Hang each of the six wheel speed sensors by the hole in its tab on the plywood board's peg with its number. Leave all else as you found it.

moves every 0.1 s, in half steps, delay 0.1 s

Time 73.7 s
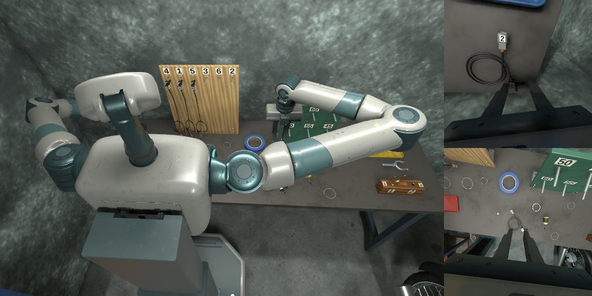C552 R544710422500600500600500493030e606633364 L337782519493589544401500484056e313667429

L500500498
L500498498500500500460
L499498496500500500460
L500498498500500500460
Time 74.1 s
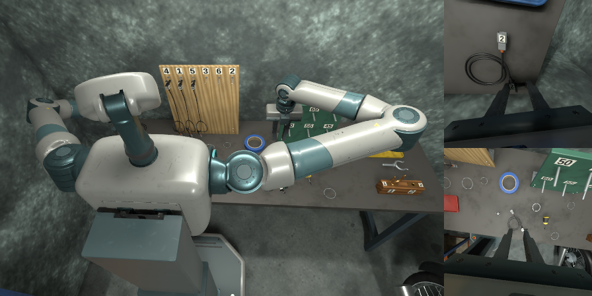C552 R544710422500600500600500493030e606633364 L337782519493589545401500484042e314668429

L499498498500500500490
L500498498500500500490
L500498498500500500490
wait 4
L501484482502494500500
L500474467502488500500
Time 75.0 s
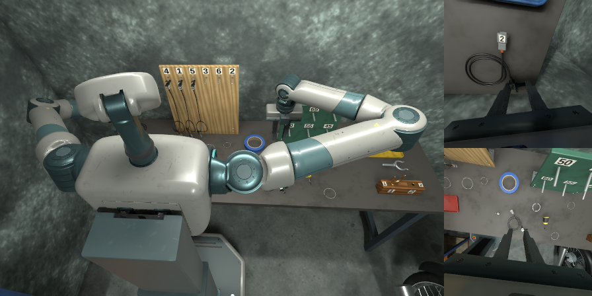C552 R544710422500600500600500493030e606633364 L337782519492589545401500483042e313668429

L499472456500468500500
L495480453500448500500
L491490452500428500500e514508510
L490496452500416500500e526512519
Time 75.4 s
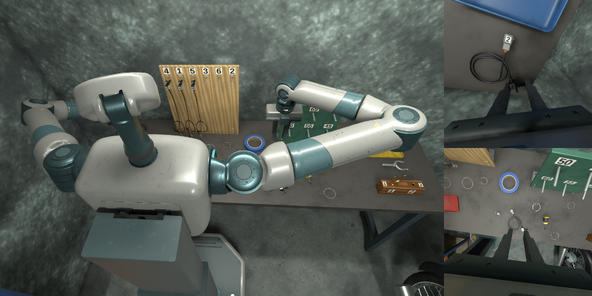C552 R544710422500600500600500493030e606633363 L337778512483589542408500462042e310667427

L490500450500408500500
L491500448500406500500
L491498448500408502500
L492498449498414500500
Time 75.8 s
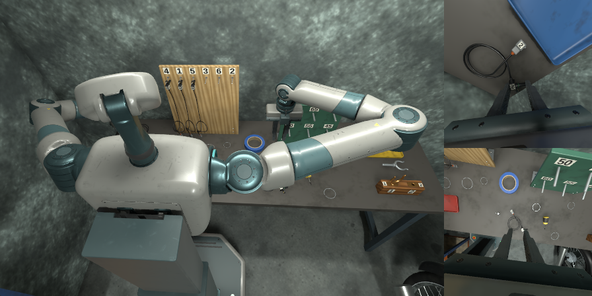C552 R544710422500600500600500493030e606633364 L335778502461589524448501414042e316670431

L495504453498428500500
L497508464500444500500
L500516477500464502500
L499522487500480502510e526516513
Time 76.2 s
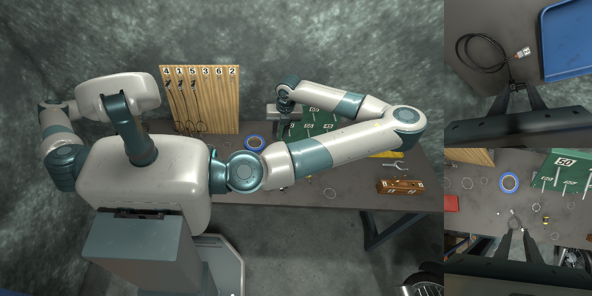C552 R544710422500600500600500493030e606633364 L334779496455589509482500402042e320673432

L499518496
hold
hold
L500494498
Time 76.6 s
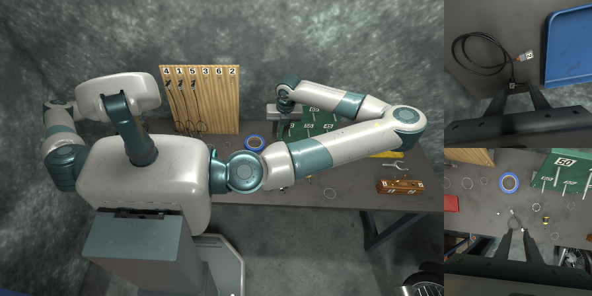C552 R544710422500600500600500493030e606633364 L334782495454589506488500401052e322675434

L503478497
L505460497499500496500
L506456500497500479500
L508464500494500459500
